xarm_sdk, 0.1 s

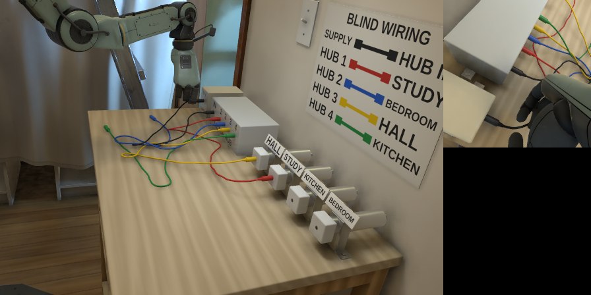R 720 5 911, 32 41 -85, -41 -75 -52, 9, tips 22 36 129, 23 77 130, 8 52 88, -14 49 78. Base. Camera -58 -919 1315, 65 62 -44, 72 -68 11
arm.set_servo_cartesian([719.9, 4.9, 910.7, -148.9, -4.2, -31.0])
arm.set_gripper_position(67)
arm.move_thumb(21.6, 36.3, 128.7)
arm.move_index(23.4, 76.8, 130.5)
arm.move_middle(8.2, 52.1, 88.2)
arm.move_ring(-13.6, 49.4, 77.5)
base.move(0.0, 0.0, 0.0)

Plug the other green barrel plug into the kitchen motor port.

arm.set_servo_cartesian([710.5, 9.3, 914.7, -148.6, -5.3, -31.5])
arm.move_thumb(21.7, 36.4, 128.8)
arm.move_index(23.0, 76.5, 130.5)
arm.move_middle(8.2, 52.3, 88.8)
arm.move_ring(-13.6, 48.2, 79.6)
